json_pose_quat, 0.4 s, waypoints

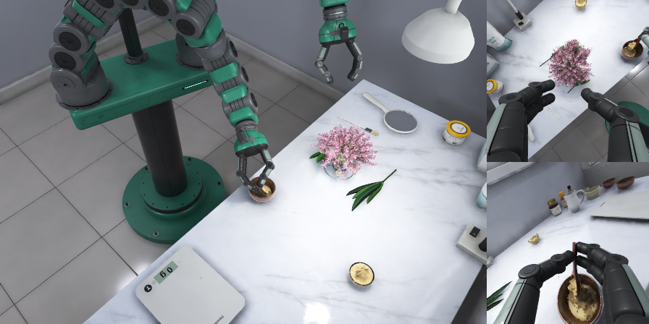R 677 100 100, 91 -24 -32, -36 -86 -36, 0, tips 0 1 140, 12 18 147, -12 18 147. L 575 406 264, 50 -7 -86, -42 -89 -17, 39, tips 0 29 145, 12 -27 147, -12 -27 147. Camera 1165 -220 891, -56 31 -77, 48 87 0
{"right": {"position": [0.677, 0.100, 0.100], "rotation": [0.037, -0.771, 0.259, -0.580], "gripper": 0.000, "thumb": [0.000, 0.001, 0.140], "index": [0.012, 0.018, 0.147], "middle": [-0.012, 0.018, 0.147]}, "left": {"position": [0.575, 0.406, 0.264], "rotation": [0.028, -0.938, 0.231, -0.259], "gripper": 0.039, "thumb": [0.000, 0.029, 0.145], "index": [0.012, -0.027, 0.147], "middle": [-0.012, -0.027, 0.147]}}

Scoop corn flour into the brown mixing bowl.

{"right": {"position": [0.679, 0.112, 0.105], "rotation": [-0.024, -0.779, 0.173, -0.602], "thumb": [0.000, 0.003, 0.140], "index": [0.012, 0.014, 0.146], "middle": [-0.012, 0.013, 0.145]}, "left": {"gripper": 0.040}}
